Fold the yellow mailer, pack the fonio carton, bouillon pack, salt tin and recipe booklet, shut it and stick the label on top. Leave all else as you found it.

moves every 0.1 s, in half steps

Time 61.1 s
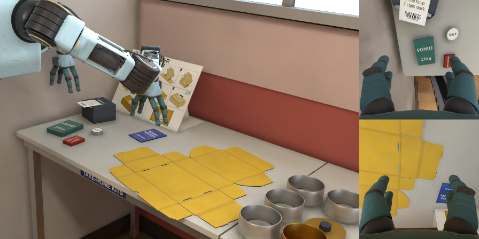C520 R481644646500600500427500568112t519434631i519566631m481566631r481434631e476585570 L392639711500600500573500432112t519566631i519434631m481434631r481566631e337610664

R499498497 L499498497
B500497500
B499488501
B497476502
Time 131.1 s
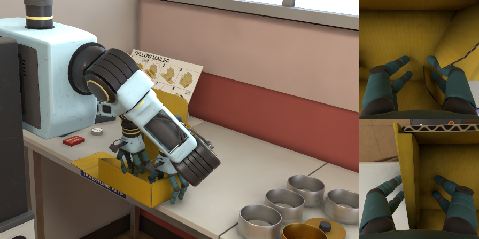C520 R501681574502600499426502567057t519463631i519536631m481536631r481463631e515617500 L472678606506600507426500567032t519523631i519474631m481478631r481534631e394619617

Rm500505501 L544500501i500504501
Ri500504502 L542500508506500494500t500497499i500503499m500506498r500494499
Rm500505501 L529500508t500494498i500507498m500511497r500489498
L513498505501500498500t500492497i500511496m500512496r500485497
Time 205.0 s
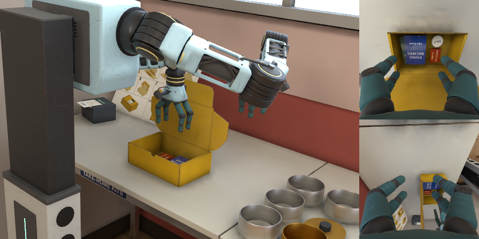C520 R564618602483598510433496426052t519466631i519534631m481534631r481466631e553575524 L503639620500600501427500568084t519550631i519450632m481450631r481550631e433596649

hold
hold
B493502500
B480507500
B465513500
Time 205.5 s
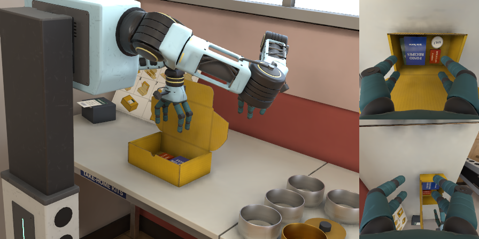C520 R563619601482598510433495426052t519466631i519534631m481534631r481466631e550575522 L501640619500600500427500568084t519550631i519450632m481450631r481550631e430596647

B455517499
B452518499
B457516499
B470511500
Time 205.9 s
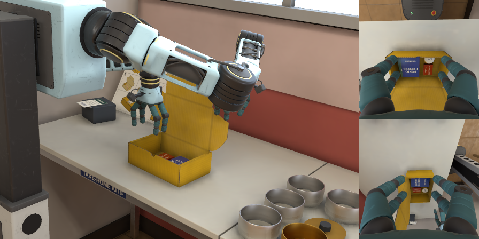C520 R542617590484598510433497426052t519466631i519534631m481534631r481466631e532575512 L481638607501600501427500568084t519550631i519450632m481450631r481550631e412596638

B487505500
hold
hold
hold
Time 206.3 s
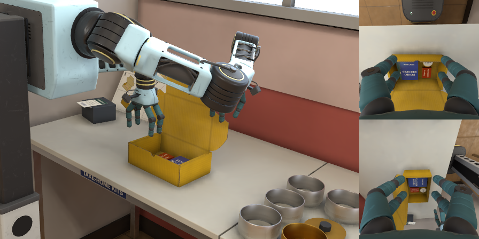C520 R541618589483598510433496426053t519466631i519534631m481534631r481466631e529575511 L479639607500600501427500568084t519550631i519450632m481450631r481550631e410596636

hold
hold
hold
hold
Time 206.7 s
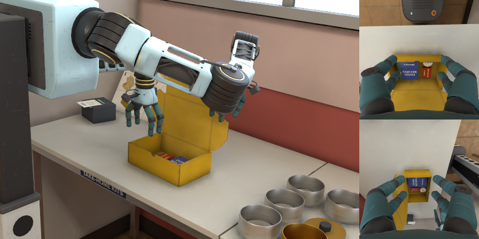C520 R540618589483598510432496426053t519466631i519534631m481534631r481466631e529575511 L479639606501600501427500568084t519550631i519450632m481450631r481550631e410596636

hold
L499500502
hold
hold
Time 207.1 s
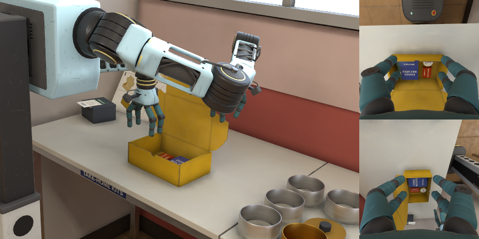C520 R541618589483598510433496426053t519466631i519534631m481534631r481466631e529575511 L480639607500600501427500568084t519550631i519450632m481450631r481550631e410596636

hold
L490488524499522497500t500494500i500504500m500505500r500495500
L485478550500544494500t500488500i500510500m500511500r500489500
L477470571499562491500t500488500i500510500m500511500
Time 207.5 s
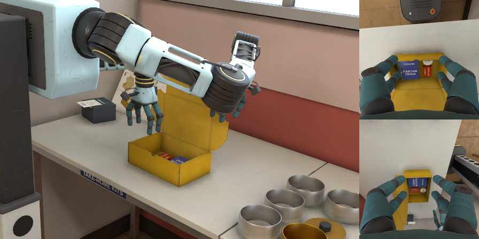C520 R541618589483598510433496426053t519466631i519534631m481534631r481466631e529575511 L479638608501600500430500572079t519547631i519451632m481452631r481548632e408595639

L473468577499568491500t500495500i500510500m500511500r500489500
L472468579499568491500t500495500i500508500m500504500r500496500
L472466579499568491500i500504500m500504500r500495500
L474466580499568491500t500499500i500500499m500501500r500499500
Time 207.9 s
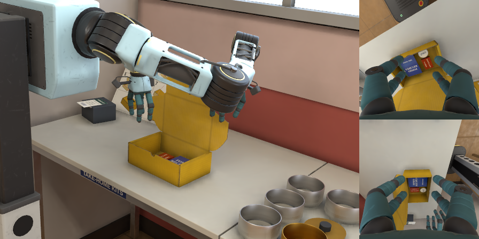C520 R541618589483598510433496426053t519466631i519534631m481534631r481466631e529575511 L475633622507600498466504594057t519536631i519463632m481463632r481537632e400590648

L475466578501570492500t500496499i500506499m500508499r500492499
L475468578501570492500t500499500i500500499m500500499r500500499
L474466580499570491500t500496499i500506499m500505499r500494499
L474466580499570491500t500501500i500500501m500498500r500502500
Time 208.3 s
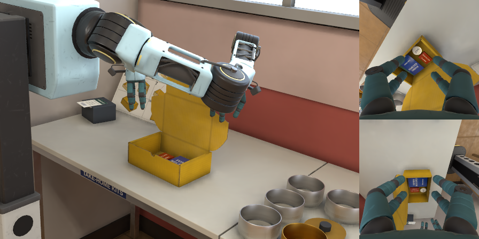C520 R541618589483598510433496426053t519466631i519534631m481534631r481466631e529575511 L471627635510599494504505600052t519534631i519465631m481467631r481533631e392585654

L474466580500570489500i500500501
L475468578500570489500
L475468578500570489500
L475466578499570491500
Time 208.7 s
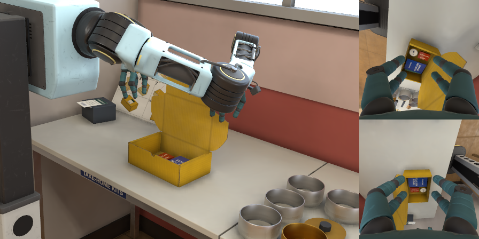C520 R541618589483598510433496426053t519466631i519534631m481534631r481466631e529575511 L468622648513599489542505591053t519535631i519465632m481465631r481534631e385580658

L475468576501566492500
L481476555500548494500
hold
hold
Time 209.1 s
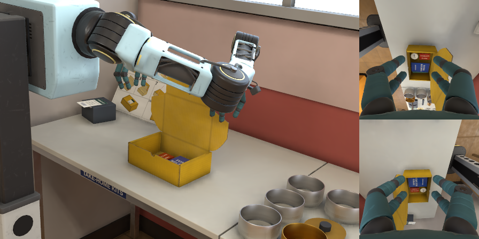C520 R541618589483598510433496426053t519466631i519534631m481534631r481466631e529575511 L465618658513598485567503574053t519535631i519465632m481465631r481535631e382576660

L497498501
hold
hold
R507498541t500505500i500495500m500495500r500505500 L530498523500502500500t500495500i500505499m500505500r500495500
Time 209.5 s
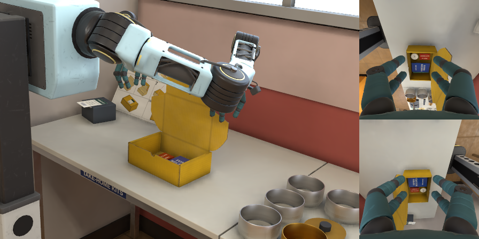C520 R541618589483598510432496426052t519466631i519534631m481534631r481466631e529575511 L465618658512598485568503574053t519535631i519465632m481465631r481535631e382576660

R516496582 L564498548500504500500
R524496619501498498500t500505500i500495500r500505500 L592498570t500495500i500505499m500505500r500495500
R525502629t500505500i500495500m500495500r500505500 L601502574500504500500t500495500i500505500m500505500r500495500
R511522614t500505500i500495500m500495500r500505500 L590524551t500495500i500505500m500505500r500495500
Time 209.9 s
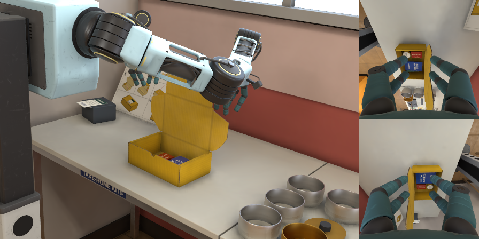C520 R545618607483598510433495426040t519472631i519528631m481529631r481472631e529576527 L479618669511598483569504572040t519528631i519471631m481471631r481529631e396573658

R492544588t500505500i500495500r500505500 L571548521503502499500t500495500m500505500r500495500
R480564559t500505500i500495500m500495500r500505500 L547568493t500496500i500505500m500505500r500495500
R474576538t500505500i500495500m500495500r500505500 L530576481t500496500i500504500m500505500r500495500
R475580523t500505500i500495500r500505500 L518578479t500496500i500504500m500505500r500495500
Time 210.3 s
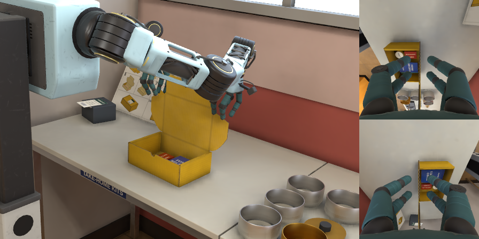C520 R543626617483598510433496426029t519478631i519523631m481524631r481477631e525577539 L487627669511598483570504571031t519523631i519476631m481476631r481524631e407574653

R478576515t500505500i500495500m500496500r500505500 L515572482t500496500i500504500m500505500r500495500
R484554509t500504500i500495500m500496500r500505500 L508552488t500496500i500504500m500505500r500495500
Rt500504500i500495500m500496500r500505500 L503528491t500496500i500504500m500505500r500495500
Rt500505500i500495500m500496500r500505500 Lt500496500i500504500m500505500r500495500
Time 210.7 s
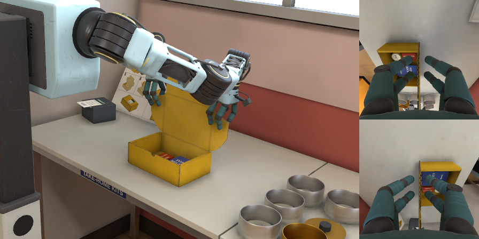C520 R541637619484598510433496426017t519484631i519517631m481519631r481483631e522581541 L489637667511598484570503571020t519518631i519481631m481483631r481517631e410577650

Ri500495500m500496500r500505500 Lt500496500i500504500m500505500r500495500
Rt500505500i500495500m500496500r500505500 L496498499t500496500i500504500m500505500r500495500
Rt500505500i500495500m500496500r500505500 Lt500496500i500504500m500505500r500495500
Rt500505500i500495500m500496500r500505500 Lt500496500i500504500m500505500r500495500
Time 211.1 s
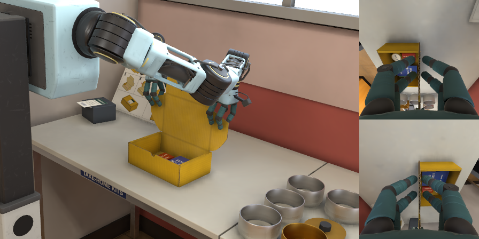C520 R541637619484598510433497426005t519490631i519511631m481514631r481489631e522581541 L489637667512598484570503572011t519513631i519485631m481488631r481512631e409578650

Rt500505500i500495500m500496500r500505500 Lt500496500i500504500m500505500r500495500
Rt500505500i500495500m500496500r500505500 Lt500496500i500498500m500505500r500495500
Ri500499500m500496500r500505500 Lt500496500m500505500r500495500
Rt500499500m500496500 L497498497t500496500m500500499r500499500
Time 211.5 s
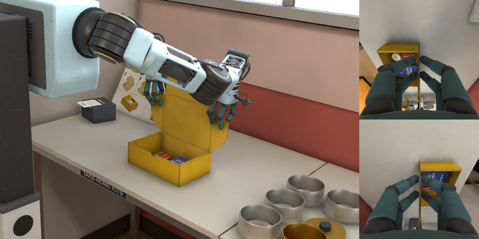C520 R541637619484598510433497426000t518493632i519510632m481510631r481493631e522581541 L489637667512598484570503572007t519508631i519485631m481491632r481508632e409578650

R496498499t500502499i500495498m500499499r500502499 Lt500495500m500500499
Rt500506497i500489495m500494497r500507496 L497498497t500498499i500505499m500507497r500494497
Rt500509496i500485494m500490495r500511494 Lt500496497i500511497m500513495r500489495
Rt500510496i500485493m500489495r500512494 Lt500495496i500514495m500516493r500486493
